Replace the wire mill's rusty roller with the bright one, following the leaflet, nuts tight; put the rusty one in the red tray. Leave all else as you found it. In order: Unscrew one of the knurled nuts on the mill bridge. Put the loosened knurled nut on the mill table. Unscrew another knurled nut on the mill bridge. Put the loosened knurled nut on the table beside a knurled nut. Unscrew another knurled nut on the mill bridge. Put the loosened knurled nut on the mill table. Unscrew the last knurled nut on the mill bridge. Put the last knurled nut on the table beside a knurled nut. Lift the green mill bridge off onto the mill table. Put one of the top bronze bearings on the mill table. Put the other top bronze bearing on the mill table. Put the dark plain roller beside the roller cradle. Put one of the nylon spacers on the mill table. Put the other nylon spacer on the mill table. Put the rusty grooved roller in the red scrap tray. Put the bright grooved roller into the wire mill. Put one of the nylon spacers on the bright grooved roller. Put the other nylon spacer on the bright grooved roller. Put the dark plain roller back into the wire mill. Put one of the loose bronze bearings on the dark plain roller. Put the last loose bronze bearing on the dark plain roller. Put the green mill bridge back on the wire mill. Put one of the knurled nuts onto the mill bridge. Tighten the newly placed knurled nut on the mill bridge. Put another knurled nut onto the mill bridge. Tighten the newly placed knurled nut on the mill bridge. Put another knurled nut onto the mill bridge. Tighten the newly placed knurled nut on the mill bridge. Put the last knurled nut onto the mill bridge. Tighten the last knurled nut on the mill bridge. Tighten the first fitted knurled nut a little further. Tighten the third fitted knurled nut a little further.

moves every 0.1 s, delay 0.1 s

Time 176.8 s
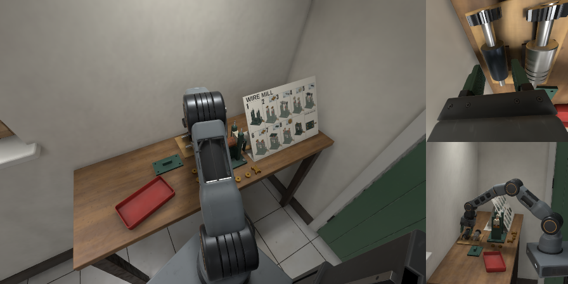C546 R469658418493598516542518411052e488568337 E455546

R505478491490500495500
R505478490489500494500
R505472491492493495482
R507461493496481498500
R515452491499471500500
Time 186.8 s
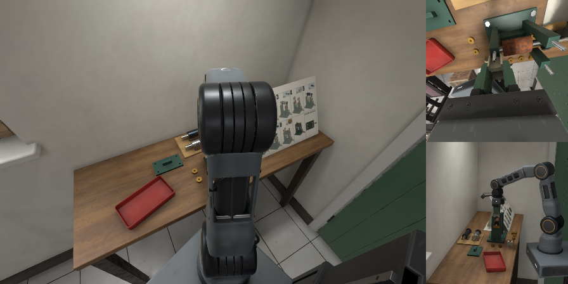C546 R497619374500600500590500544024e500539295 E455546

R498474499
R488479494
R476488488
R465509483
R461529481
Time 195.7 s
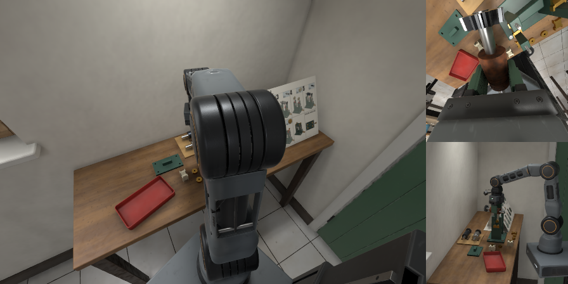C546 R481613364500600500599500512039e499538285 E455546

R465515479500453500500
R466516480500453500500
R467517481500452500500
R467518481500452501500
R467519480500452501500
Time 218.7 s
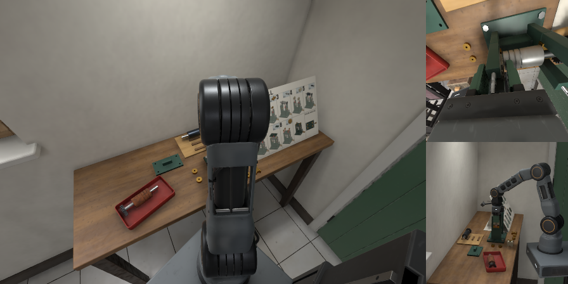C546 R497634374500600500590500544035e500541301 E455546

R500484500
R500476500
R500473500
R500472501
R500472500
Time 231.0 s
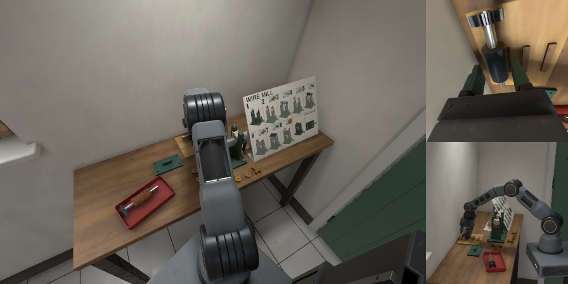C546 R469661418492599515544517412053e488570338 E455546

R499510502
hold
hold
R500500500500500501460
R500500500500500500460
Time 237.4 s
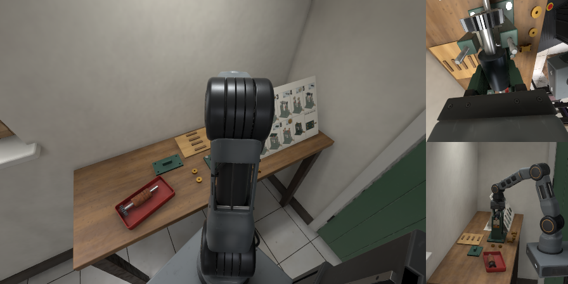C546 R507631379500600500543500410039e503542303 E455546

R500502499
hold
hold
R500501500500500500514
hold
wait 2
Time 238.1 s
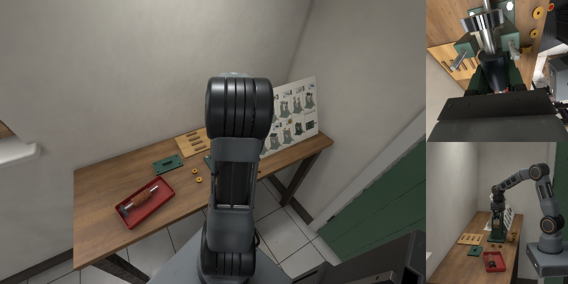C546 R507632379500600500544500410039e503542304 E455546

hold
hold
R500499500
R500490500
R500481500
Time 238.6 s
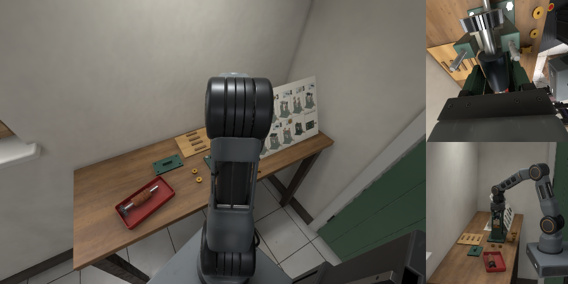C546 R507633379500600500544500410053e503542304 E455546

R500475500
R500474500
R500474500
R501473499500498500481
R510470495500489500500
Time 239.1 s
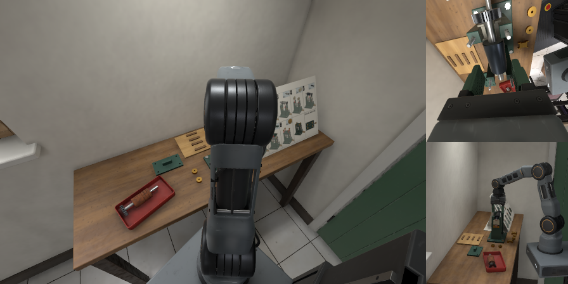C546 R507620379500600500544500410053e502541299 E455546

R521468489500478500500
R534479482500471500500
R544496478499468500500
R547513476499467500500
R545524477500466500500
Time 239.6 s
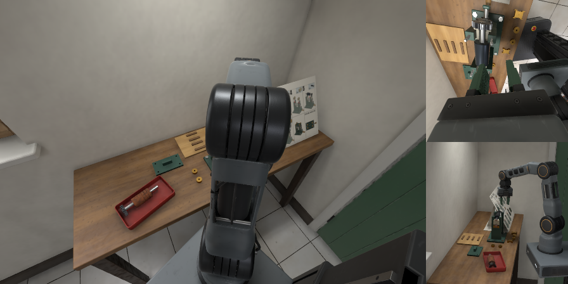C546 R520609372500600500575500434034e504539291 E455546

R539534479500466500500
R535541482500467500500
R529547485499467499500
R523551488500466499500
R516554491500467500500
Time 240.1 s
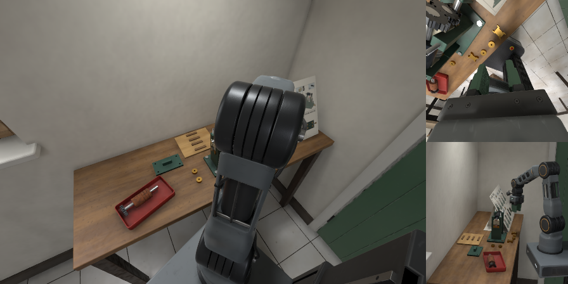C546 R540627361499600500599501490034e509539292 E455546

R511554494500468500500
R506547497500473499500
R503535498500479499500
R501519499500489500500
R500507500
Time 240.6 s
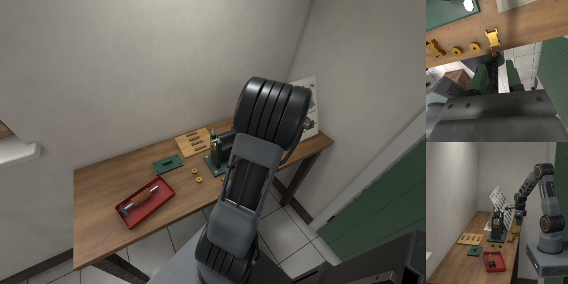C546 R546652358500600500591500541034e516544303 E455546

hold
hold
hold
R500512500
R500524501
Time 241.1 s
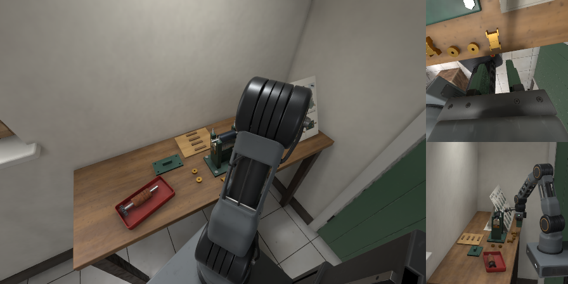C546 R546654358500600500590500544034e517544305 E455546

R500526501
R500520500
R499517499
R500515500
R500509500
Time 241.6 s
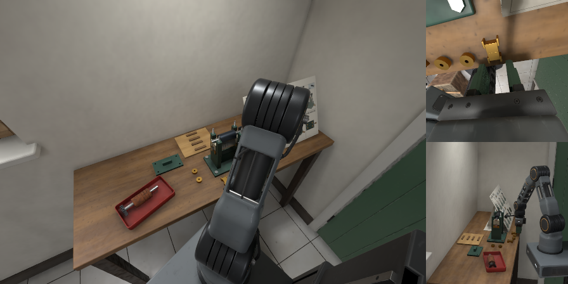C546 R546666358500600500590500543034e521549312 E455546

R500503500
hold
R500500500500500500466
hold
hold
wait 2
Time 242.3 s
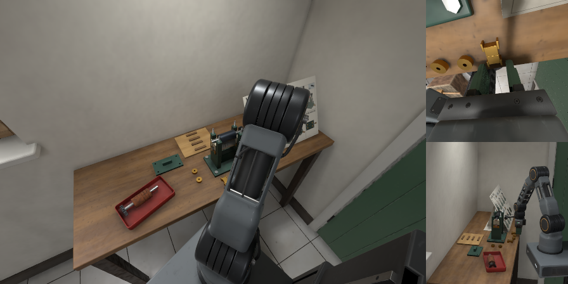C546 R546667358500600500590500543032e522550313 E455546

hold
hold
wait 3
R500489500
R500477500
R499466500
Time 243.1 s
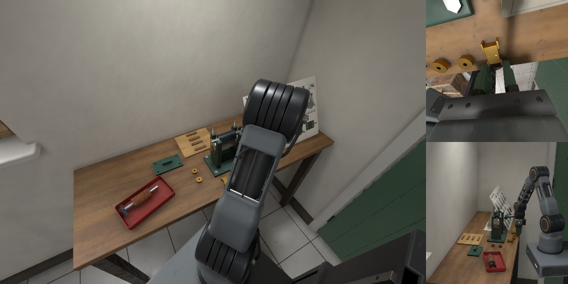C546 R546666358500600500590500543024e521549312 E455546

R498458500
R496450501
R494445501
R491444502500500500500
R487445502
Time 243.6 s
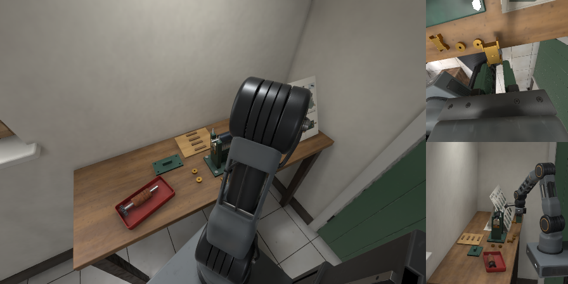C546 R544642359500600500590500543024e513541298 E455546

R481446504
R476449505
R469453506
R462459507500500500500
R453470508
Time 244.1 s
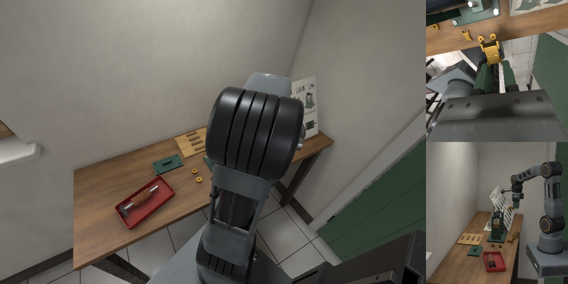C546 R533615361500600500590500543024e505538285 E455546

R448482509
R446497510
R449509510
R461519508
R475522505
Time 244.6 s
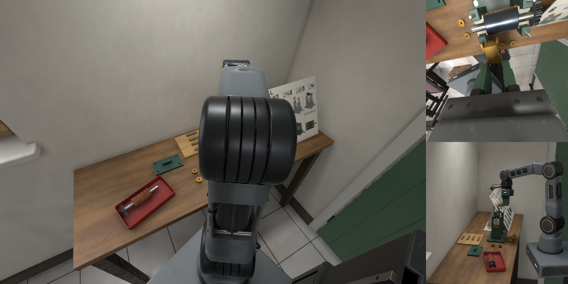C546 R507608365501600500590499543024e502537283 E455546

R488515502
hold
hold
hold
hold
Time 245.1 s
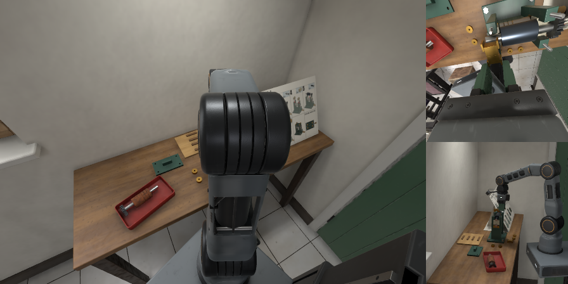C546 R500613367500600500590500544024e501538285 E455546

hold
R500503501
R500508501
R500517500
R500523500
R500519500
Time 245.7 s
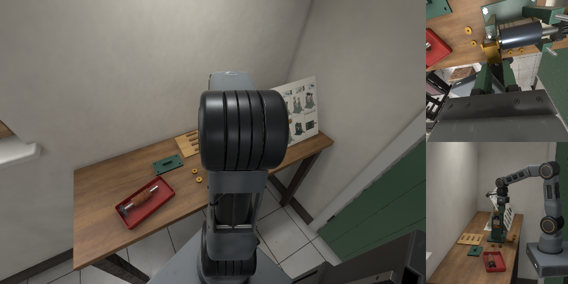C546 R500619367500600500590500544024e501538287 E455546

R500511500
R500507500
R500506500
hold
R499502501500499500500
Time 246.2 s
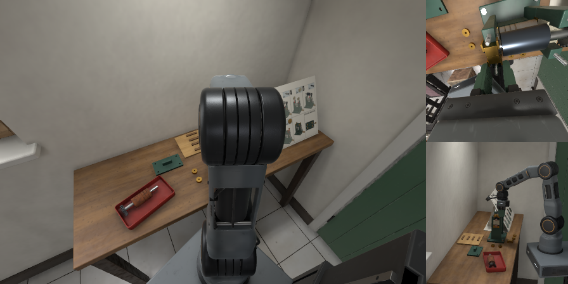C546 R500624367500600500590500543024e501538290 E455546

R499501501
hold
R498501501
R498505501
R498508501
R499506501
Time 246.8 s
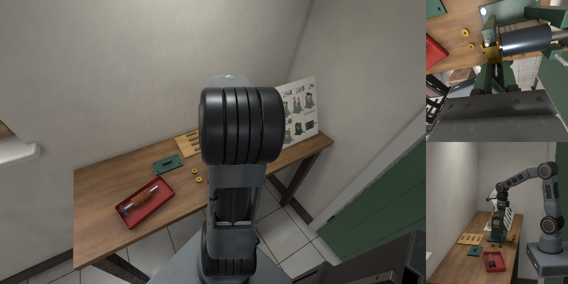C546 R500625367501600500590499543024e501538290 E455546

hold
hold
R498501501500500500510
hold
hold
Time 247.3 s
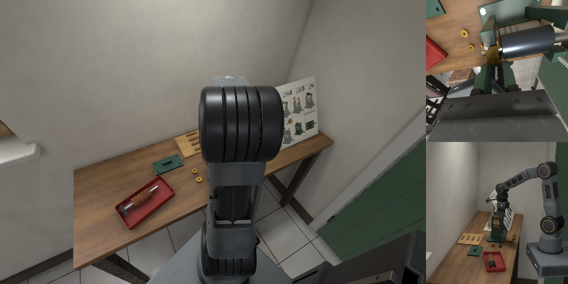C546 R500627367501600500590499543024e501538291 E455546

hold
R499500501
R500500500
R501499500
R500491500
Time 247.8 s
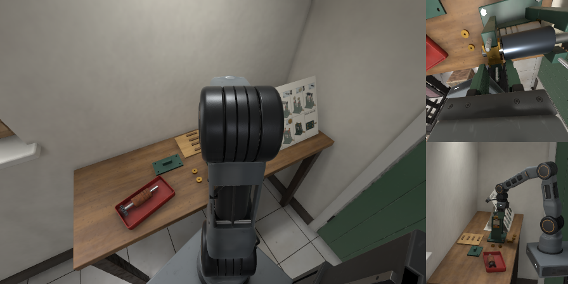C546 R500627367500600500590499544034e501539291 E455546

R500482500
R500477500
R501477497
R508482484
R515491470
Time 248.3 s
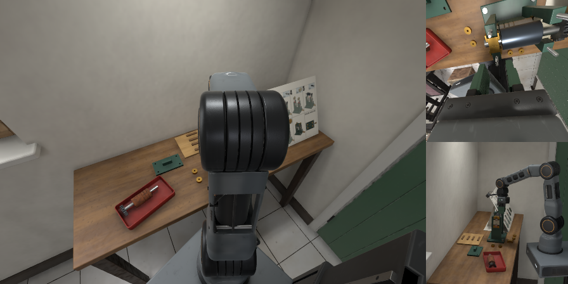C546 R501617366500600500590499544034e501538286 E455546

R518510462
R517530463
R514545470499499500500
R510551478
R507554485
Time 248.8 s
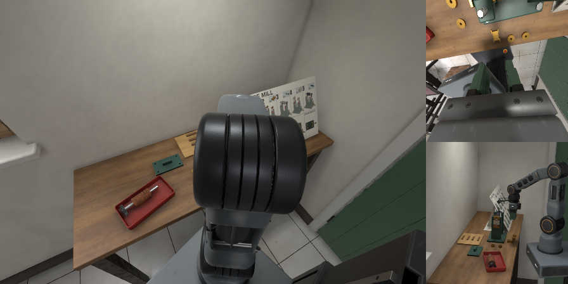C546 R509629348500600500590500544034e501537275 E455546

R504553490
R502546495
R501535498
R501519499
hold
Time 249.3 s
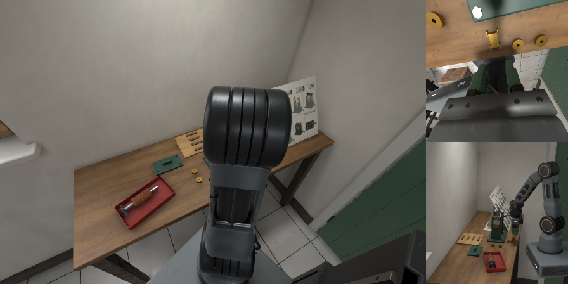C546 R511653344500600499590500544034e503538289 E455546

hold
hold
R499512500
R499524500500501500500
R500525500
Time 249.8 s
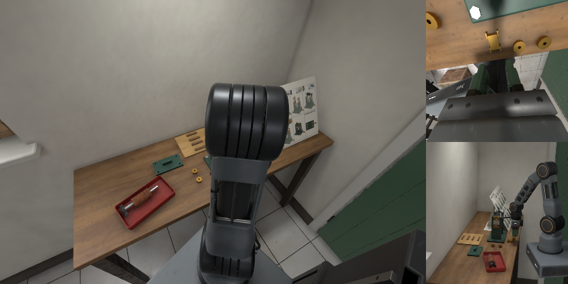C546 R511657344500600500590500544034e503539292 E455546

R500520500
R500517499
R500515500
R500509500
hold
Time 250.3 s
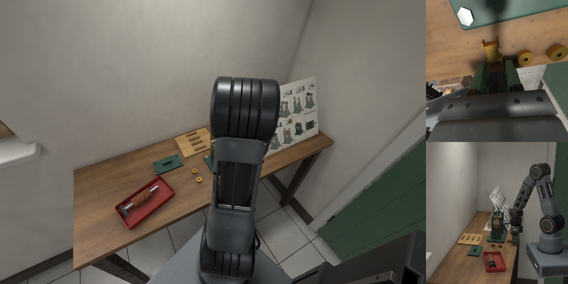C546 R511667344500600500590500544034e505542303 E455546

hold
R500499500500500500466
R500500500
hold
hold
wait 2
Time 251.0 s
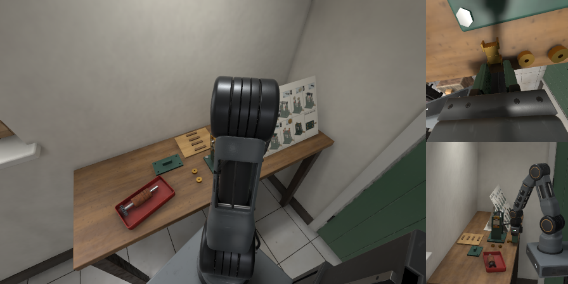C546 R511667344500600500590500544024e505543304 E455546

hold
hold
R500489500
R500477500
R500465500
R500457501
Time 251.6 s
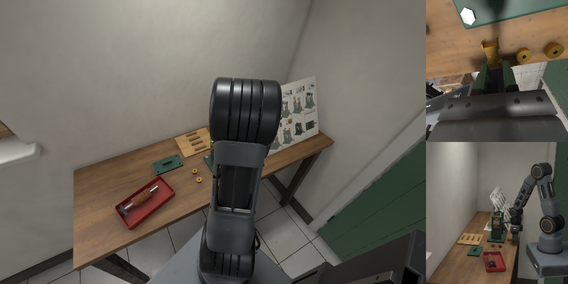C546 R511663344500600500590500544024e504541299 E455546

R501448503
R502443505
R503442509
R504442513
R506443518
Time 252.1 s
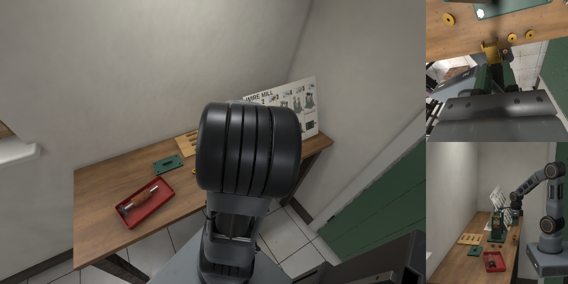C546 R511635346500600500590500544024e501537277 E455546

R508446523
R512453532
R515462541
R517480549
R517498551
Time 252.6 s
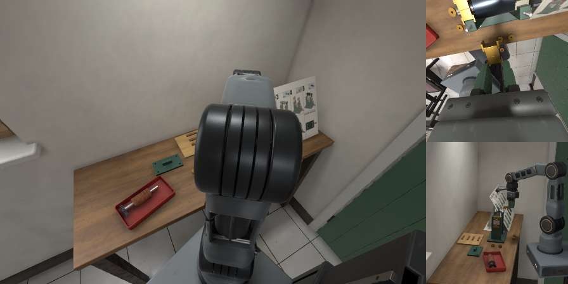C546 R517609360500600500590500544024e502537280 E455546

R514514541
R509521526
R504516512
hold
hold
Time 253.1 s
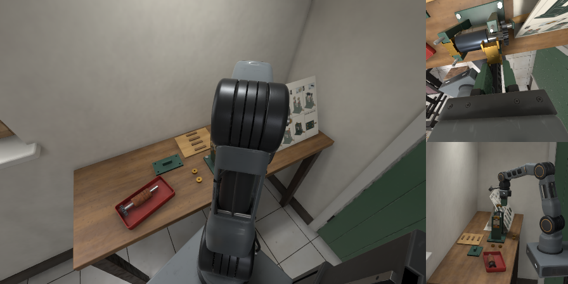C546 R522613377500600499590500544024e506540297 E455546

hold
R501503500
R501507500
R500516500
R500523500
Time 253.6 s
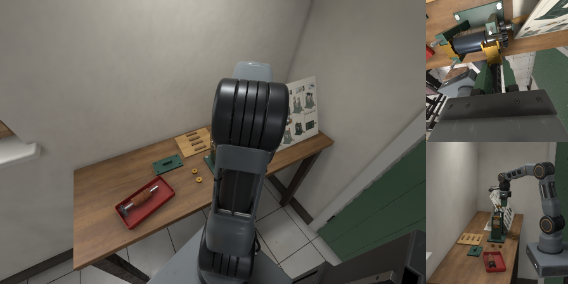C546 R523615378500600500590500544024e506541298 E455546

R500520500
R500512500
R500507500
R500505500
R499504500500499501500
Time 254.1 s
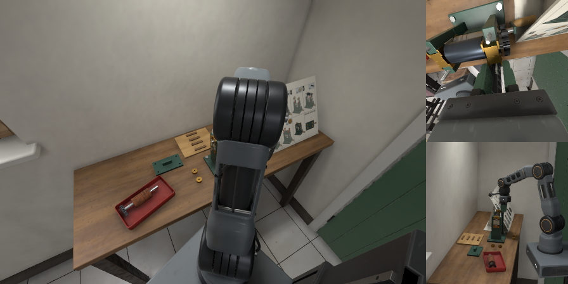C546 R523623378500600500590500543024e507541301 E455546

hold
R499500499
hold
R499500499
R499504499
R499508499
hold
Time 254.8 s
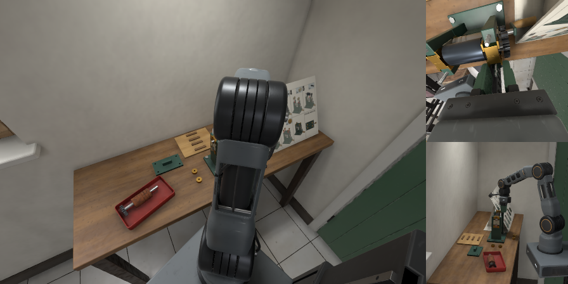C546 R523625378500600501590500544024e507542301 E455546

hold
hold
R499501499500499500510
hold
hold
R499500499499500500500
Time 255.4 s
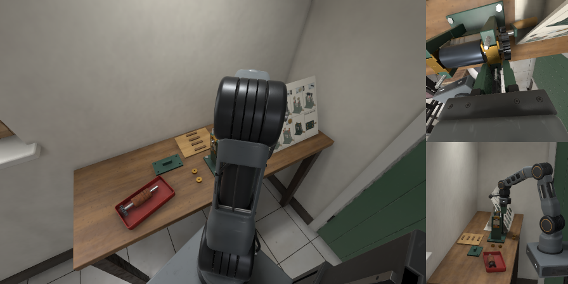C546 R523627378500600501590499544024e507542301 E455546

hold
hold
R500495500
R500487500
R500479500
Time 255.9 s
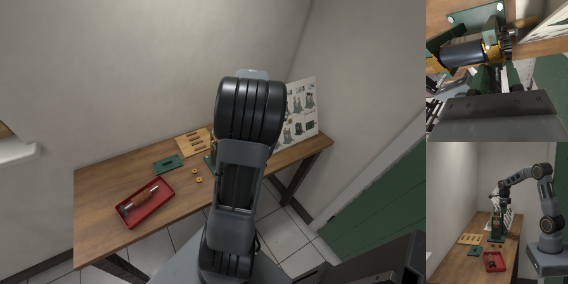C546 R523626378500600500590500544034e507542301 E455546

R500476500
R491474500500505500497
R475472499500515500497
R458476498500523500500
R446489497500527500500
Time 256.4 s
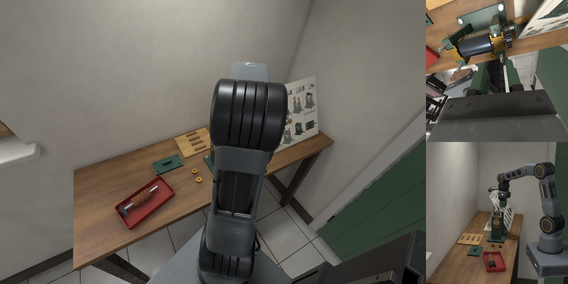C546 R518613378500600500594500535034e505540296 E455546

R439501497500528501500
R437508497500529501500
R438513497500529501500
R438517497500528500500
R439522497500528500500
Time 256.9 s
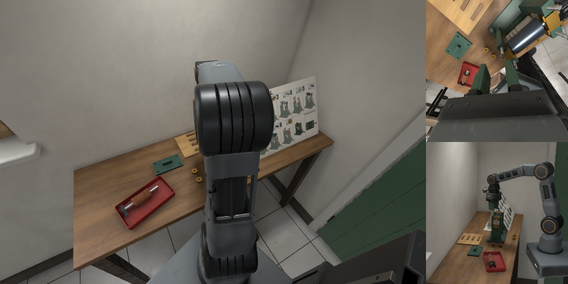C546 R487613376500600500599500484031e498540295 E455546

R441525497500529501500
R444530498500529501500
R446534498501529501500
R451541498501528501500
R457547498500528501500
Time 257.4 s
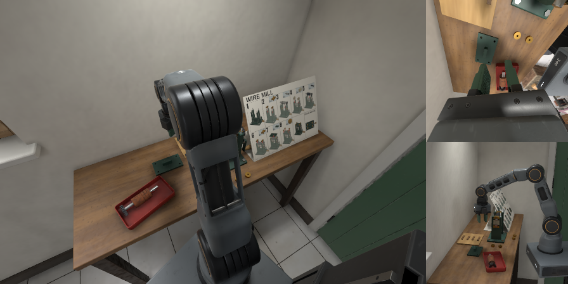C546 R456627375501600500577500436031e488543304 E455546

R468548499500526501500
R481543499501521501500
R492531499501514501500
R498515500500507500500
hold
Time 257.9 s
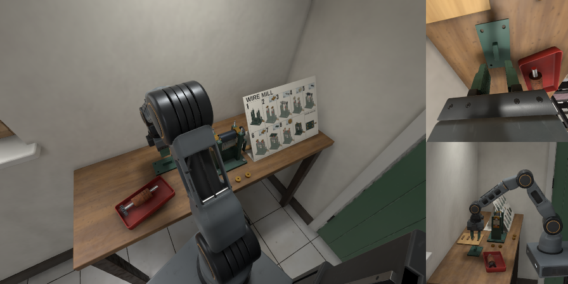C546 R442648374500600500545500411031e478551314 E455546

hold
R501510501
R500519501
R500524501
R500524500
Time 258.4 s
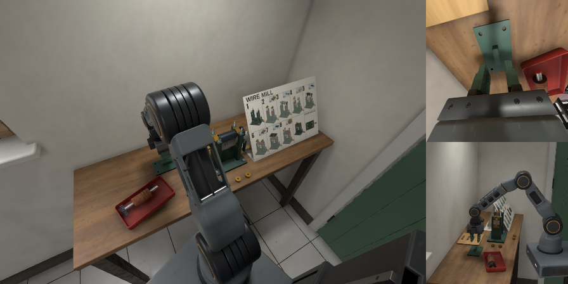C546 R442653374500600500543500410031e477553316 E455546

R501522500
R500520500
R500517500
R500515500
R500509500
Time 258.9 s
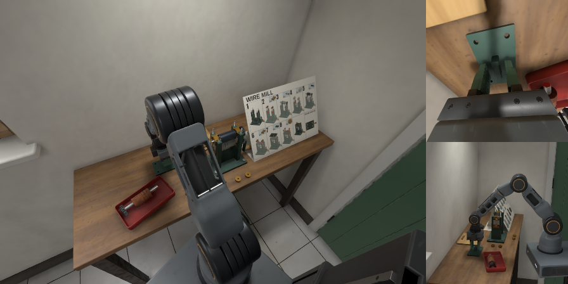C546 R442664375500600500543500410031e474557321 E455546

hold
R500500500
R500500500500500501469
hold
R500500500500500500500
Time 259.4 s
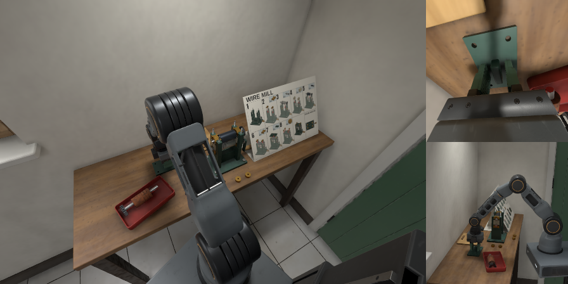C546 R442667375500600500543500410031e474558322 E455546

R500500500
hold
hold
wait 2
R500489500
R500477500
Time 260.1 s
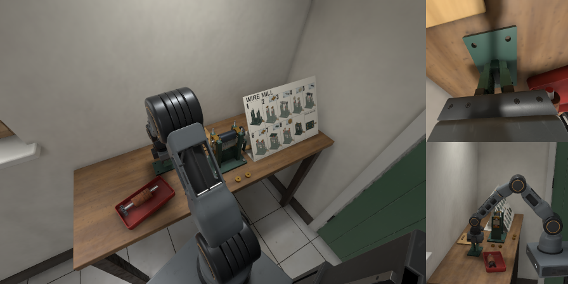C546 R442667375500600500544500410014e474558322 E455546

R501463501
R503452501
R508445501
R513442501
R519443501
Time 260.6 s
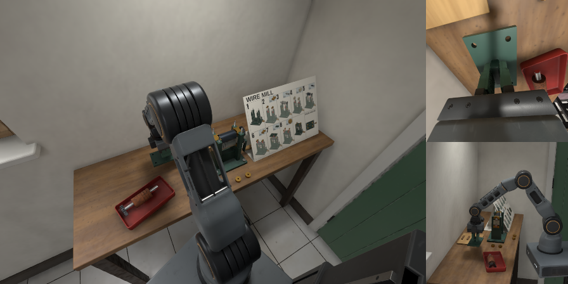C546 R444648375500600500543500410014e479551313 E455546

R524445502
R531448503
R536452504
R542457504
R546462504
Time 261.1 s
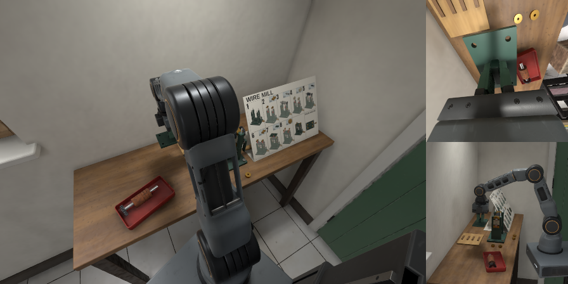C546 R458621376500600500544500410014e490543302 E455546

R550468505
R553473505
R556480505
R557487505
R557497505
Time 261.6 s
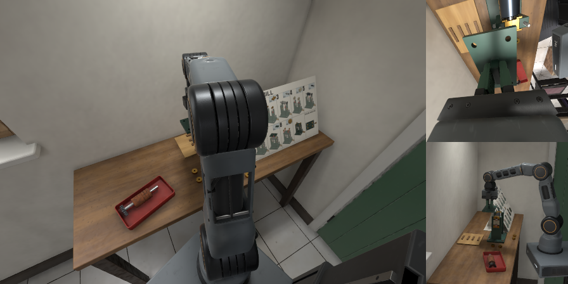C546 R484606378499600500544500410014e498540295 E455546

R553506505
R539516504
R524520502500499500500
R511513501
R504503500
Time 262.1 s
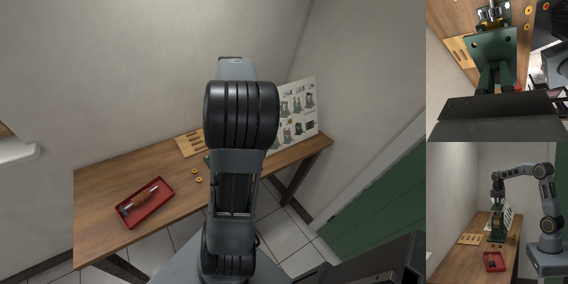C546 R507612380499600500544500410014e503540297 E455546

hold
hold
R499500500
R499502499500500499500
R499503499
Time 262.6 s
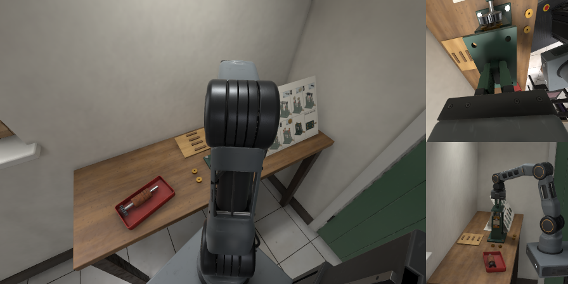C546 R508614380500600500544500410014e503540298 E455546

R499503499
R500504500
R500503500
R500503500
hold
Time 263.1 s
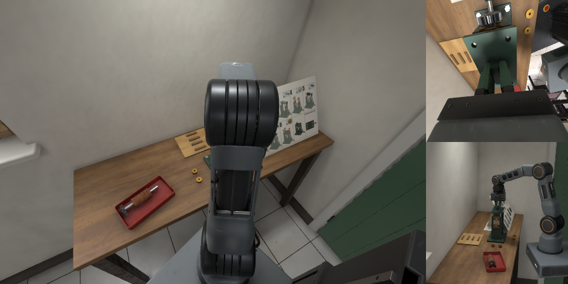C546 R508617380500600500544500410014e503541299 E455546

hold
hold
R500503500
R500509500
R500511500
R500508500
